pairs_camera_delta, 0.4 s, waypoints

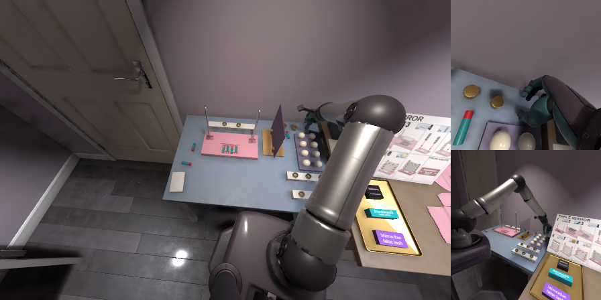R 455 -143 914, 0 53 85, 36 -79 49, 28, tips 15 26 124, 23 68 125, 6 68 125, -10 40 66, -22 39 60. Base. Camera 746, 0 -53 -85

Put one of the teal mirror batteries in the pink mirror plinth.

position x=+11 y=+5 z=-2 grip=-1 thumb thumb_x=+0 thumb_y=+1 thumb_z=+0 index index_x=+0 index_y=+0 index_z=+0 middle middle_x=+0 middle_y=-1 middle_z=+0 ring ring_x=+0 ring_y=+0 ring_z=-1 little little_x=+0 little_y=+1 little_z=-1 | base forward=+0 left=+0 turn_left=+0.0
